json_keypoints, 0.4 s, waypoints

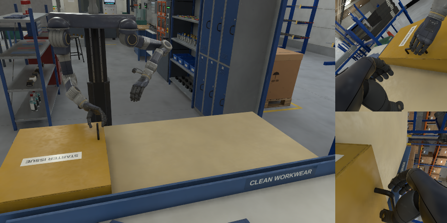R 442 -36 141, 75 1 -66, -1 100 0, 50, tips 15 15 125, 21 79 126, 4 80 125, -13 80 121, -28 81 109. L 353 206 251, 24 -20 -95, -74 60 -31, 60, tips 15 -9 124, 21 -84 125, 4 -84 126, -12 -85 122, -27 -86 109. Base. Camera 1746 -30 809, -87 28 -41, 29 96 4
{"right": {"points": [351.3, -36.9, 220.4, 441.8, -71.0, 141.2, 441.3, -1.2, 141.4], "thumb": [15.0, 14.6, 124.7], "index": [21.2, 79.2, 125.6], "middle": [3.7, 79.7, 125.4], "ring": [-12.7, 79.7, 121.2], "little": [-28.0, 81.4, 109.1]}, "left": {"points": [325.1, 229.6, 365.4, 324.0, 229.8, 238.9, 382.9, 181.6, 263.6], "thumb": [15.0, -9.3, 124.5], "index": [21.3, -84.3, 125.2], "middle": [4.1, -84.2, 125.8], "ring": [-12.2, -84.5, 121.8], "little": [-27.1, -86.4, 109.2]}, "base": [0.0, 0.0, 0.000]}

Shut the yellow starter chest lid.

{"right": {"points": [335.9, -37.5, 245.9, 426.1, -81.3, 166.3, 425.4, 8.0, 166.4], "thumb": [15.0, 4.6, 124.7], "index": [21.3, 89.2, 125.6], "middle": [3.7, 89.6, 125.4], "ring": [-12.7, 89.7, 121.2], "little": [-27.0, 88.9, 109.1]}, "left": {"points": [325.4, 229.3, 365.4, 312.0, 239.9, 233.7, 395.6, 171.3, 268.7], "thumb": [14.9, 9.5, 124.0], "index": [21.3, -102.8, 124.8], "middle": [4.1, -103.3, 125.2], "ring": [-12.2, -103.6, 121.9], "little": [-28.2, -102.4, 103.0]}, "base": [0.0, -0.3, 0.000]}
